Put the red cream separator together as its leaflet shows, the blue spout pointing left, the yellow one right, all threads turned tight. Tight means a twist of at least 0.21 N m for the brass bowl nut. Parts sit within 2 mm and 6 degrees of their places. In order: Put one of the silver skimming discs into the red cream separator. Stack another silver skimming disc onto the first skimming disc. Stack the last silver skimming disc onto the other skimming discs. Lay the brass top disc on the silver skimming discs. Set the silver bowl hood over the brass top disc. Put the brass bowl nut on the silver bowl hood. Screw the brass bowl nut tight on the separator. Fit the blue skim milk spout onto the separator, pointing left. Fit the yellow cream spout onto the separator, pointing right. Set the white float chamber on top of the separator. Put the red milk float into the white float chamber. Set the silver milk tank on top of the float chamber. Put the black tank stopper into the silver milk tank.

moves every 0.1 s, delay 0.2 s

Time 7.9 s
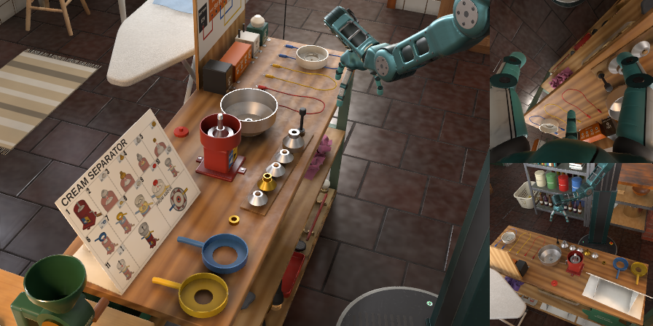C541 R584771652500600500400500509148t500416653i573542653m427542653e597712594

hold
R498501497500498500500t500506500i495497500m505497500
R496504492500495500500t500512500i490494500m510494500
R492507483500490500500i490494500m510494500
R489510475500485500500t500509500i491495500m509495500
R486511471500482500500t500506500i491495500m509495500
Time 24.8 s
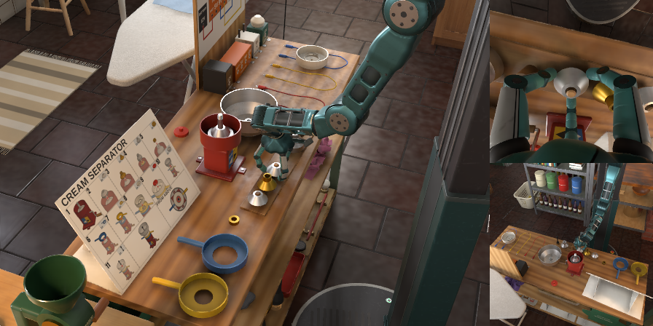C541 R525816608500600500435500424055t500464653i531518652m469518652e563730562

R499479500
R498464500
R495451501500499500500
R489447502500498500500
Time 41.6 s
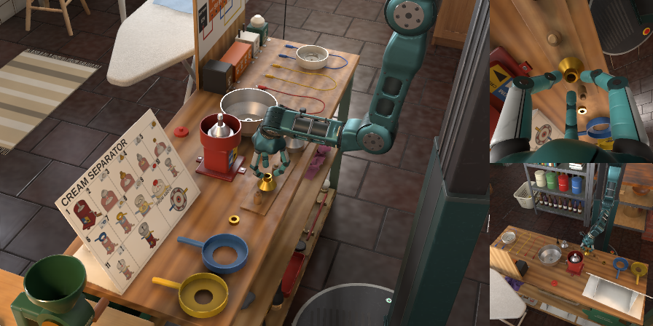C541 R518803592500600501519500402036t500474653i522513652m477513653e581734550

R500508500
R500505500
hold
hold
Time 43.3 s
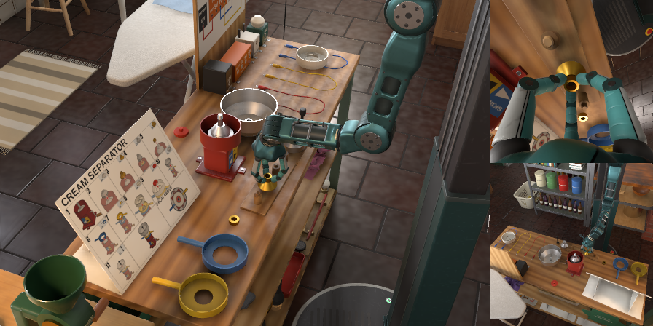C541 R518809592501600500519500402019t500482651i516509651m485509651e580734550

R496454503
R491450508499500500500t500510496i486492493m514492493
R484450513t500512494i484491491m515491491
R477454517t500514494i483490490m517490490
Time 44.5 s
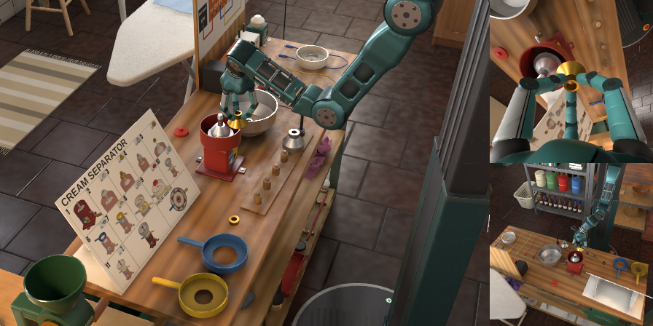C541 R493763611501600500519499402019t500482652i515509651m485509651e552725565

R487501510t500514494i482490490m517490490
R495505504
R498503502t500508496i488494494m512494494
hold
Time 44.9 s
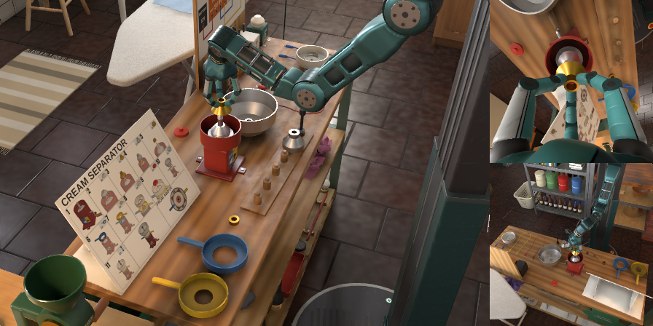C541 R483760619501600499519499402018t500483651i515509651m485509651e542718571

R500501500
Rt500509496
hold
hold
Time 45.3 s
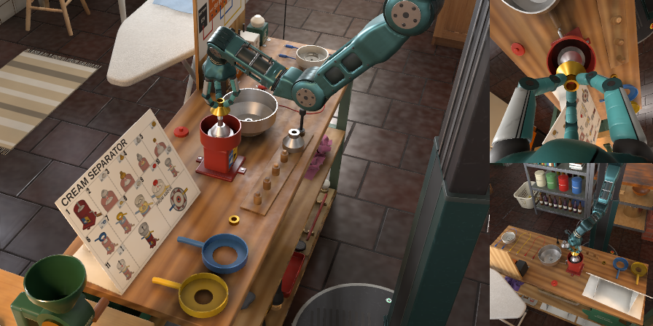C541 R483761620500600500519500402019t500482651i515509651m485509651e542718572

hold
R501508499
R501518498
R500525498
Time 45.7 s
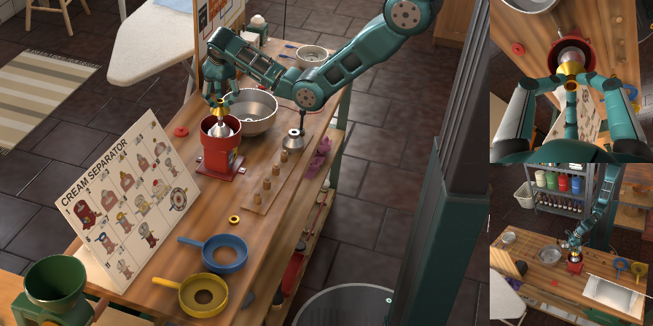C541 R482761620500600500519500402019t500482651i515509651m485509651e542718571

R499527499
R500527500t500510496i487493493
R501523500t500511494i485492491m514492492
R501516500t500513494i483491490m516491491
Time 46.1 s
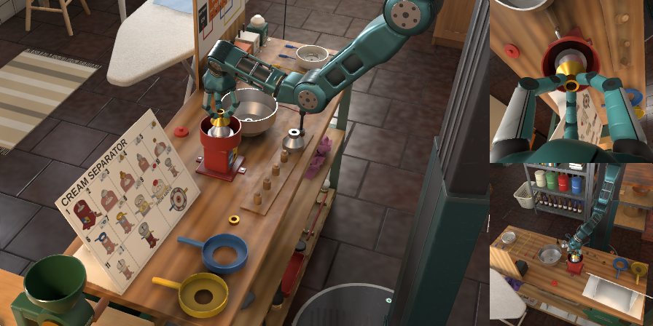C541 R482772619501600500519500402019t500482651i515509651m485509651e543719571

R500509500t500514493i482490489m517490490
R500504500t500509496i488494494m511494494
hold
hold
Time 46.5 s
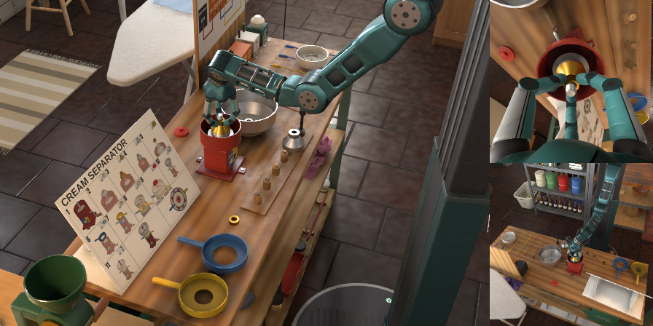C541 R483778619500600500519500402018t500483651i515509651m485509651e544719571

hold
R500500500
Rt500504498i494497497m506497497
Rt500501500i499500500m501500500
Rt500499500i501500500m499500500
Rt500498500i501501500m499501500
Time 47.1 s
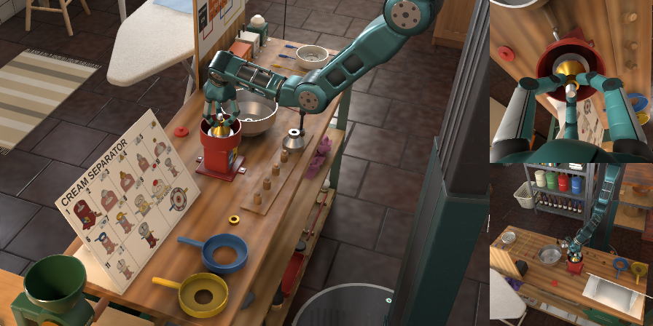C541 R483778619500600500519500402019t500482651i515509651m485509651e544719570

Rt500498500i502501500m498501500
hold
hold
Rt500498500i501501500m498501500
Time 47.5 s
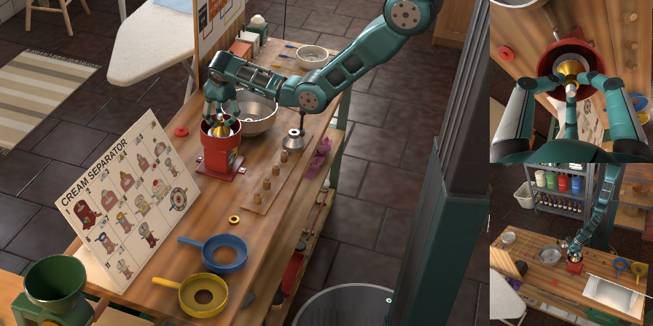C541 R483778619500600500519500402023t500480652i517510652m483510652e544719571

Ri502501500m498501500
Rt500498500
Ri502501501m498501501
Rt500499501
hold
R500495499
R500487499
R505477502
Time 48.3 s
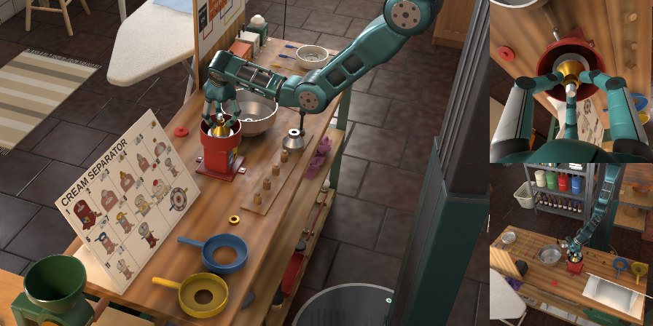C541 R483778619500600500519500402031t500477653i521512653m480512653e544719571

R514468506
R526474511t500495500i504502500m496502500
R538492515t500492500i506504500m493504500
R546511518
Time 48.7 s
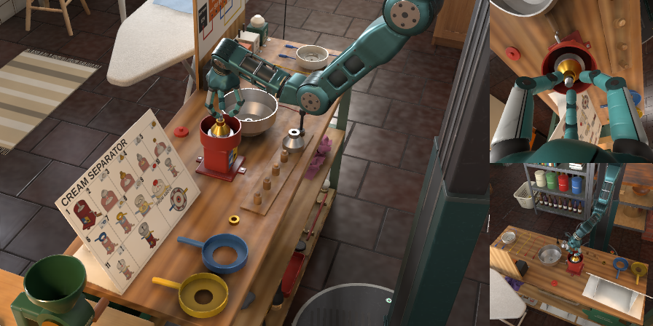C541 R486768621500600500519500402031t500477653i521512653m479512653e545720570

R546520518500499500500
R544524518
R542527517
R541528517
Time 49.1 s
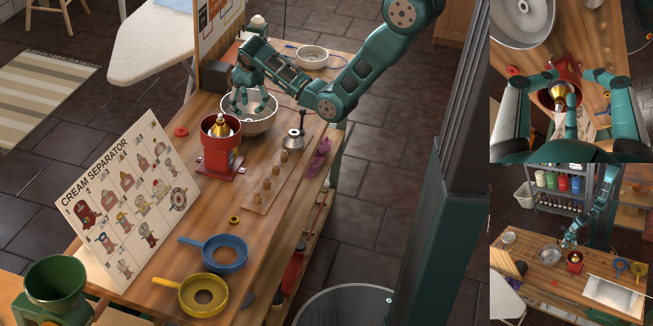C541 R505772628500600500520500402045t500469653i527515653m473516653e557726570

R541529516
R541529516
R541530516
R539529516
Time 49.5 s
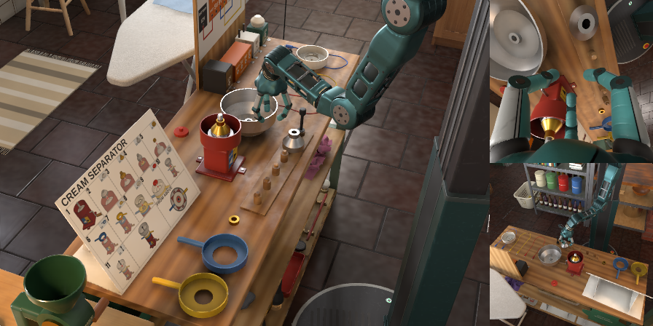C541 R522784635500600500520500402046t500469653i527516653m473516653e568729568

R534527514
R526522510
R516516506
R508509503
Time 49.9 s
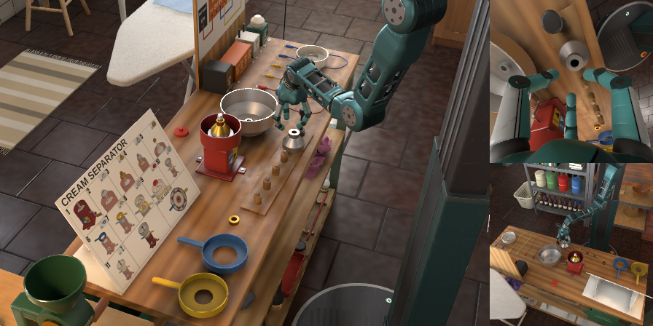C541 R537796641500600500520500402046t500469653i527516653m473516653e574731567

R503505501
R501503501500499500500
hold
R501500500
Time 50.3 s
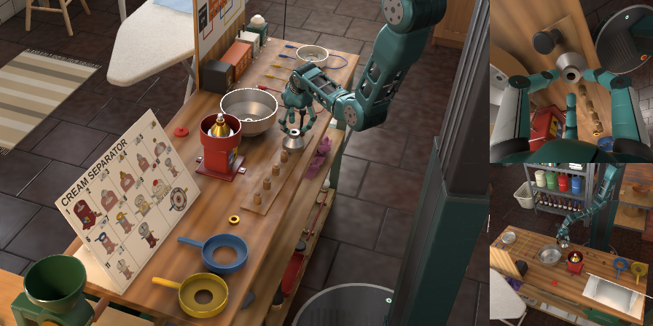C541 R541799642500600500520500402046t500469653i527516653m473516653e575731567

hold
hold
hold
R500507500
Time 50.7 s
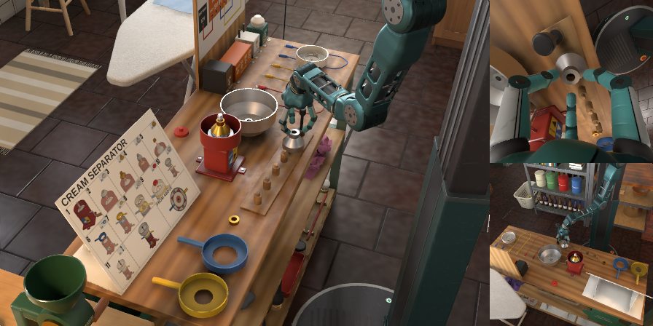C541 R541800642500600500521500402046t500469653i527516653m473516653e576731567

R500513500
R500515500
R500512501
R500508500
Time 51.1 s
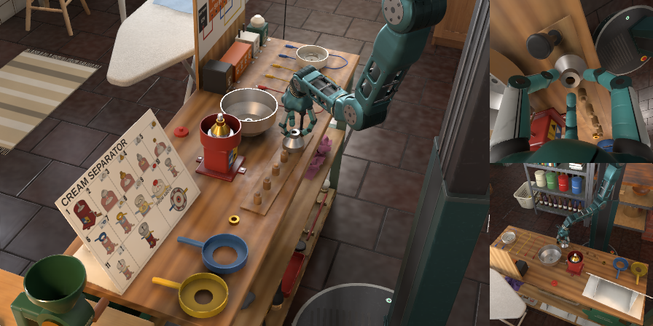C541 R541803642500600500521500402046t500469653i527516653m473516653e575731568

R500505500
hold
hold
hold
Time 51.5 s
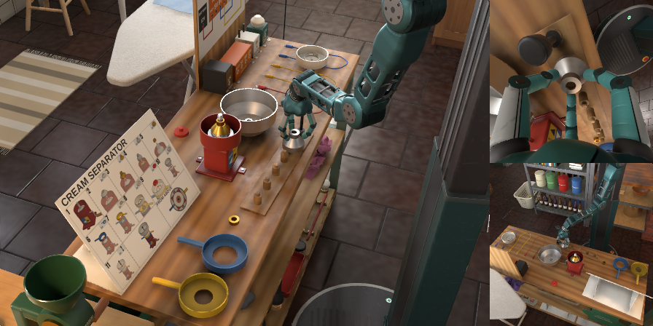C541 R541806642500600500520500402046t500469653i527516653m473516653e575730569

Rt500507500i495497500m505497500
Rt500512500i490494500m510494500
Rt500504498i495497498m505497498
Rt500511496i486492494m514492494
Rt500516492i480489489m520488489
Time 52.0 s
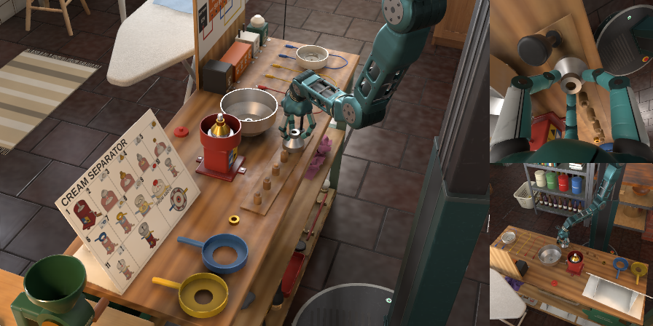C541 R541806642500600500520500402037t500474653i523514653m476514653e575730569

Rt500517493i480489490m520488490
Rt500513494i484491492m516490492
hold
hold
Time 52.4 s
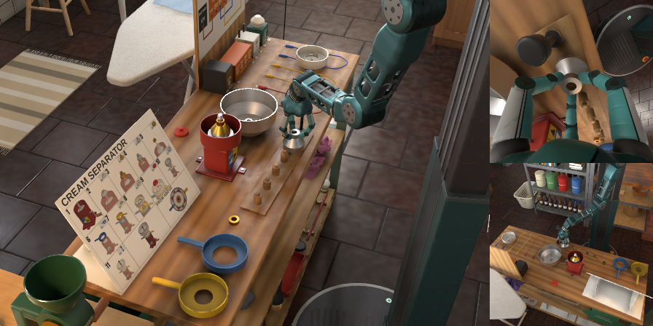C541 R541807642500600500520500402028t500478651i519511651m480511651e575730569

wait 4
R500488500
R500476500
R499461499
R495451498t500514494i483490491m518489491
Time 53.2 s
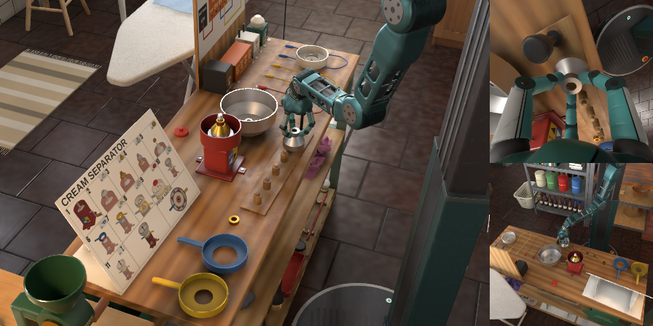C541 R541803642500600500520500402028t500478651i519511651m480511651e575731569

R486447495t500516493i481488489m520487489
R477449491t500518491i478487487m522486487
R468454487t500519491i477486486m523485486
R461460485i477486486m523485486
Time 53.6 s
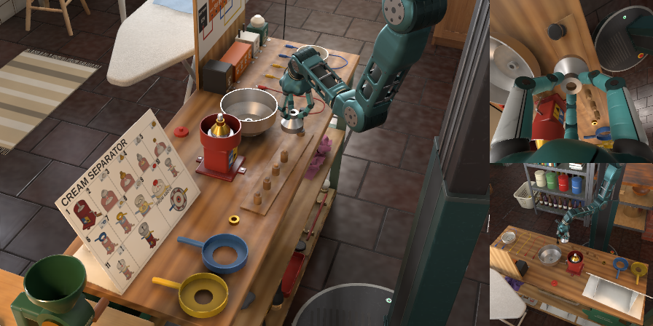C541 R537784641500600500521501402028t500478651i519511651m480511651e575731567

R456465483i477486486m523485486
R453469482
R452473481
R451475481
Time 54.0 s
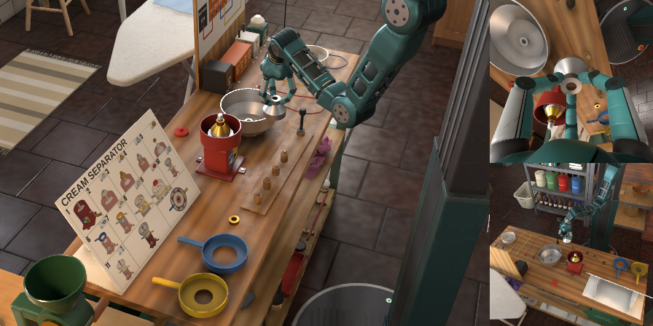C541 R521768634500600500521500402027t500478651i519511651m481511651e568729569

R450477480i478486487m523485486
R450479480i478486487m523485486
R452483481i478486487m523485486
R456487483i478486487m523485486
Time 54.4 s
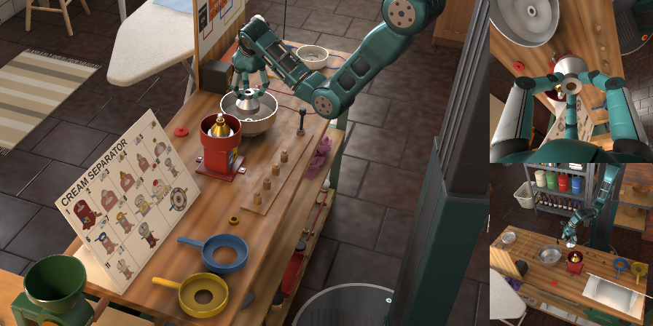C541 R500758627500600500521500402027t500478651i519511651m481511651e555724572

R468495487i478486487m523485486
R481501492i478486487m523485486
R492504496i478486487m523485486
R497503499i478486487m523485486
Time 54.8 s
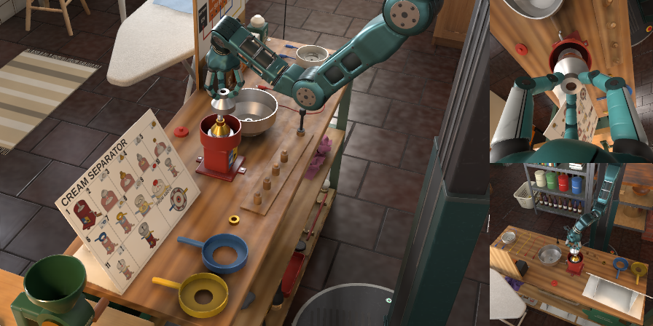C541 R484754620501600500520500402027t500478651i519511651m481511651e543718572

R500502500i478486487m523485486
R500501500i478486487m523485486
Ri478485487m523485486
Ri478485487m523485486
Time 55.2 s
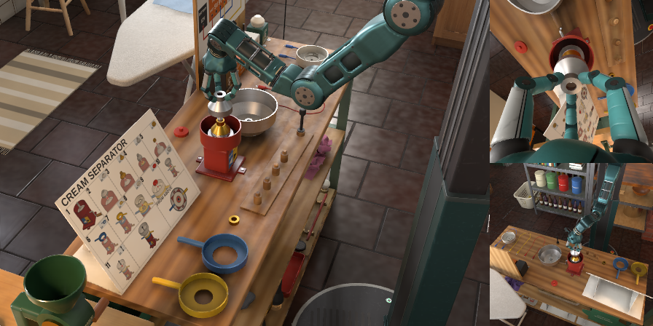C541 R483756620500600500521500402027t500478651i519511651m481511651e541717572

Ri478485487m523484486
Ri478485487m523484486
R500500500i478485486m523484486
R500507500i478485486m523484486
R500515499i478485486m523484486
R501522499i478485486m523484486
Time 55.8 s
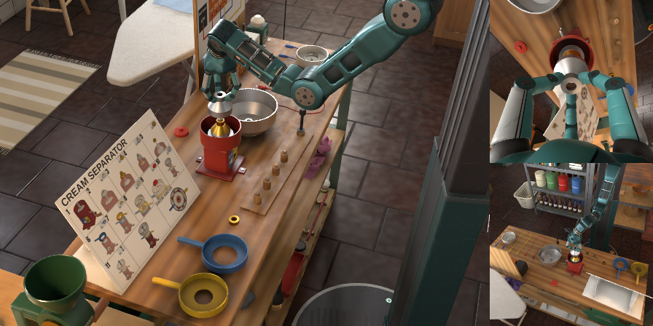C541 R483756620500600500521500402027t500478651i519511651m481511651e542717572

R501525499i478485486m523484486
R501526500i478485486m523484486
R500526500i478485486m523484486
R500523500i478485486m523484486
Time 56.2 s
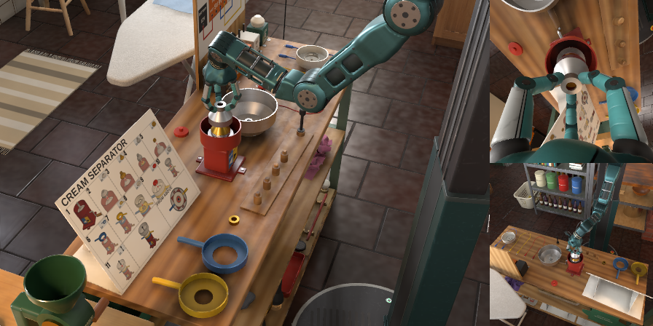C541 R483766620500600500521500402027t500478651i519511651m481511651e543718571

R500520500i478485486m523484486
R500513500i478485486m523484486
R500507500i478485486m522484486
R500503500i478485486m522484486
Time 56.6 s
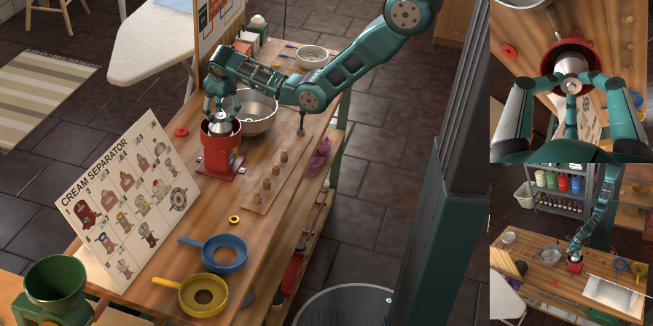C541 R483775620500600500521500402027t500478651i519511651m481511651e544719571

Ri478485486m522484486
Ri478485486m522484486
Ri478485486m522484486
Ri478485486m522484486
Ri478485486m522484486
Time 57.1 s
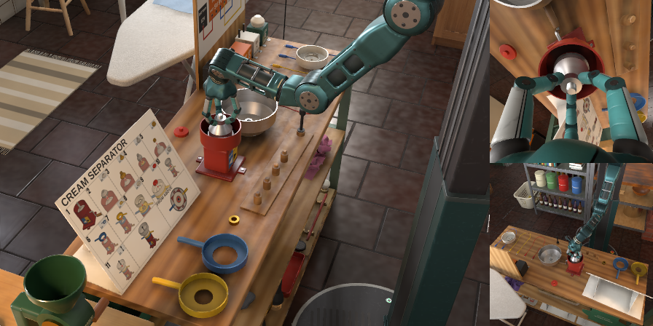C541 R483776620500600500521500402027t500478651i519511651m481511651e544719571

Rt500514493i483488490m517487490
Rt500505498i494496497m506495497
Rt500499500i501500500m499500500
Rt500499500
Rt500498500i501501500m499501500
Rt500498500i502501500m499501500
Rt500498500m498501500
hold
Rt500499500i502501500
Rt500498500i502501500m499501500
Ri502501501
Rt500498501i502501501m499501501
hold
R500498500t500498500i502501500m498501500
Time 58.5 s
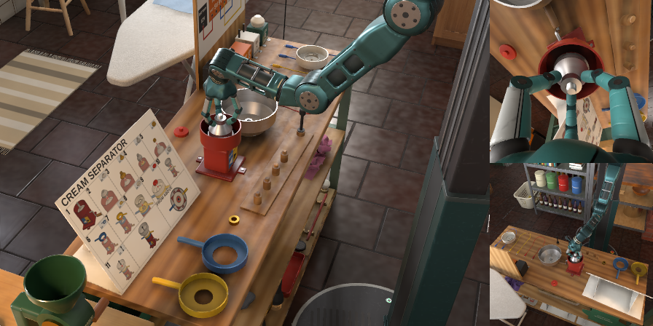C541 R483776620500600500521500402039t500472652i524514652m476514652e544719571

R500490499t500498500m498501500
R501480497
R503472485
R505472471
R507489458
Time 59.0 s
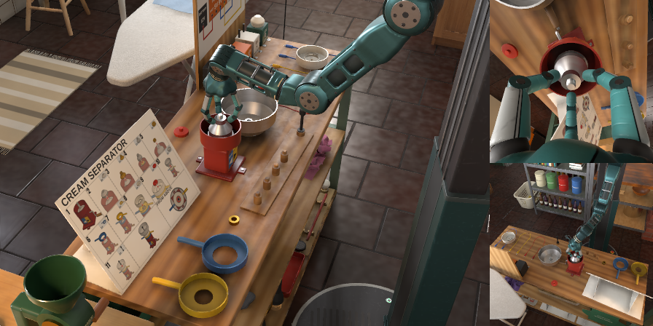C541 R483772619500600500520500402043t500470652i526515652m474515652e544719570

R509510450
R510525448
R509530451500499499500
R509533454
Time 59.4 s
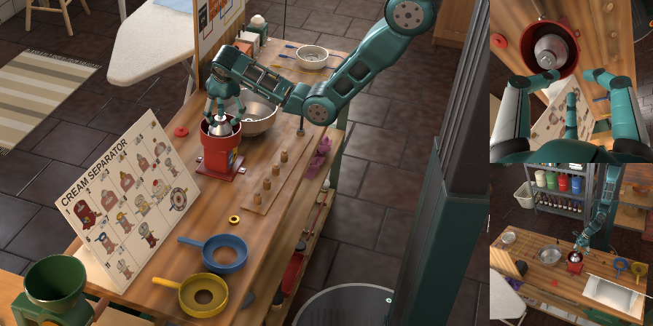C541 R485768604500600500521500402043t500470652i526515652m474515652e549724562

R509535454
R508536455
R508537457
R508540459499499500500
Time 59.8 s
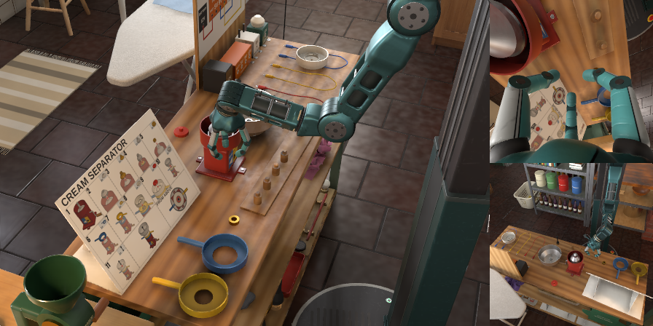C541 R489781583501600501521500402043t500470652i526515652m474515652e557729553

R507542462
R505543468
R504541474
R503532484
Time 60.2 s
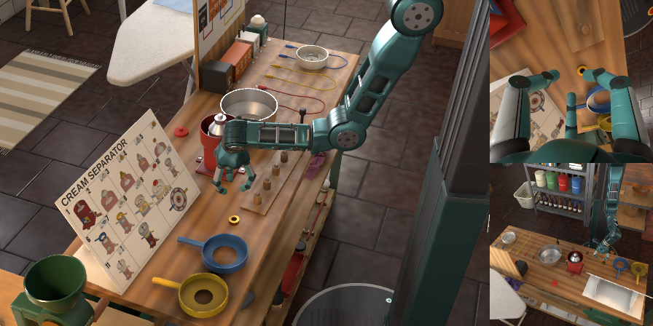C541 R492798566501600500522500402043t500470652i526515652m474515652e561730548

R501521493500499501500
R501512498
R500506499
R500502500
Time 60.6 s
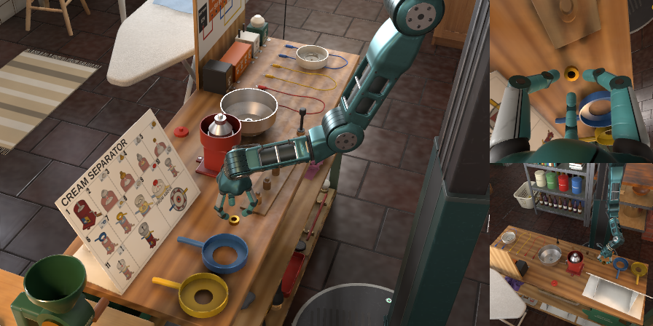C541 R493811559501600500522500403043t500470652i526515652m474515652e558729545

hold
hold
R500506500
R500512501
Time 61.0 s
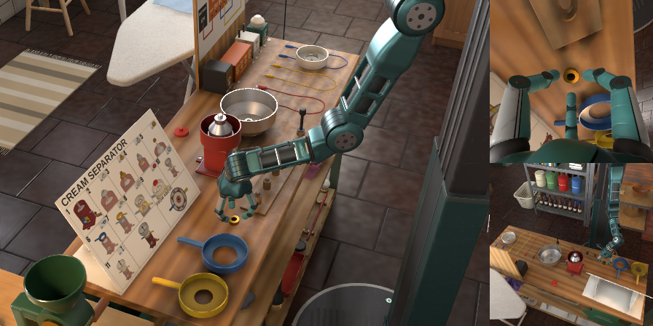C541 R493813559500600500523500403043t500470652i526515652m474515652e558729545

R500513501
R500511500
R500508500
R500505500
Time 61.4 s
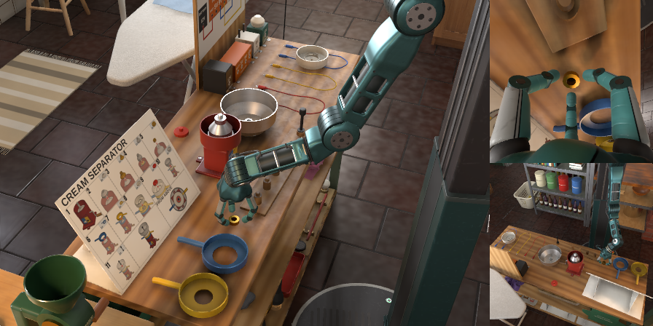C541 R494817559500600500523500403043t500470652i526515652m474515652e556728545

R500502500
hold
Rt500503500i498499500m502499500
Rt500508500i493496500m507496500
Rt500512500i490494500m510494500
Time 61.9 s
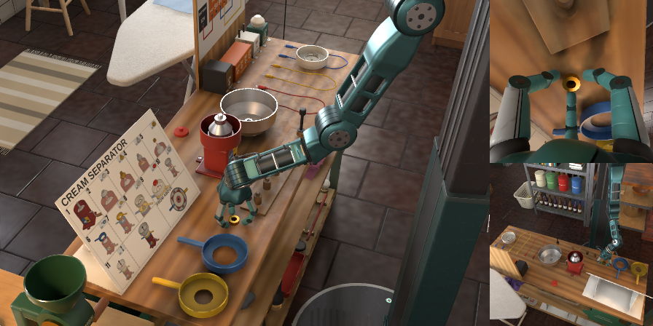C541 R493819559500600500523500403043t500470652i526515652m474515652e554728545

Rt500504500i498499500m503499500
Rt500507497i491495496m509495496
Rt500514493i482489490m518489490
Rt500522488i472484482m527484482
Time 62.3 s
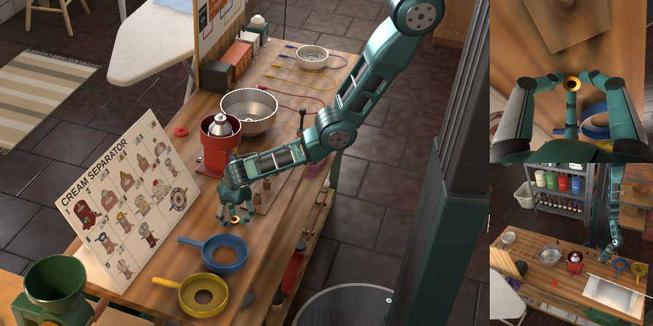C541 R493819559500600500523500403028t500478653i520511653m480511653e554728545

Rm527485483
hold
hold
R499490501500499500500
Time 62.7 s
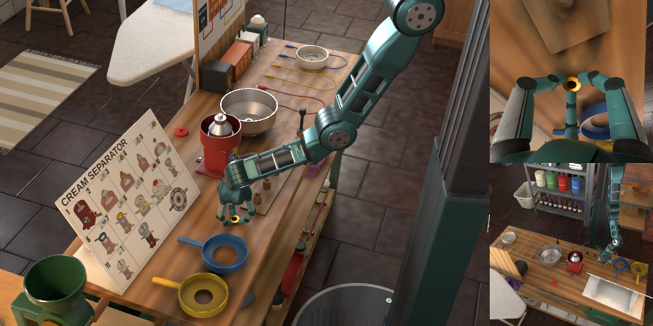C541 R493819559500600500523500403024t500480651i518510651m482510651e554728545

R499479503500498500500
R499466509500495500500
R498457517500492500500
R496454527500491500500
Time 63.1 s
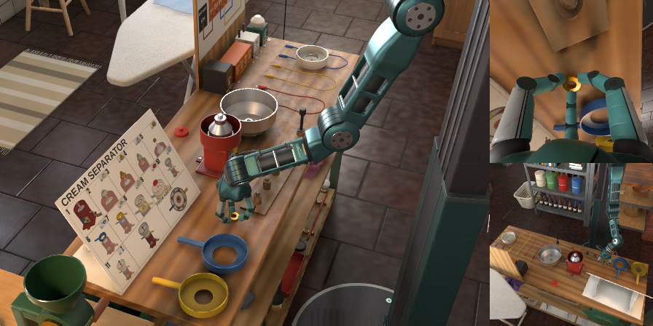C541 R493815559500600500524500403024t500480651i518510651m482510651e557729545

R494457534500490499500
R492461538500490499500
R491463540500490500500
R492465542500491500500
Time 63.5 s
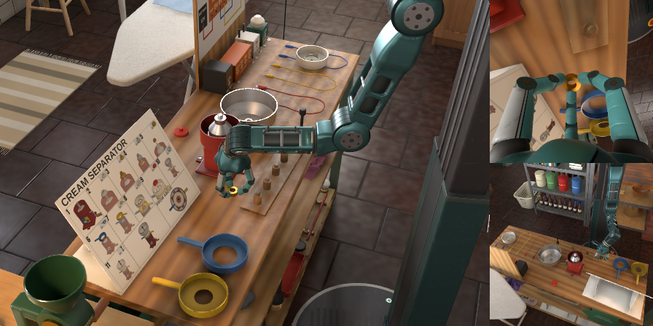C541 R492797569500600500536500407024t500480651i518510651m482510651e563731549

R492466544500491500500
R492467545500490500500
R492468545501490500500
R492470546501490500500
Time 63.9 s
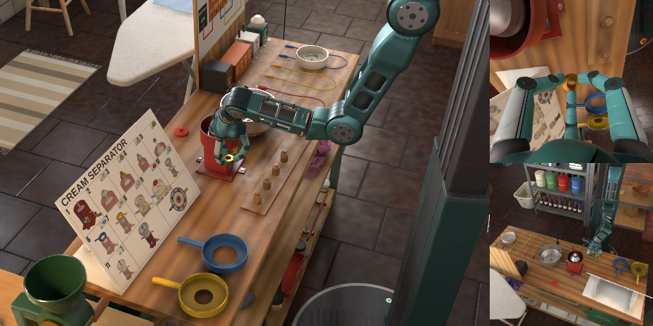C541 R488782587500600500548500413024t500480651i518510651m482510651e560730554

R491472546500490500500
R492476545500491500500
R493481541501492500500
R495490530501494500500
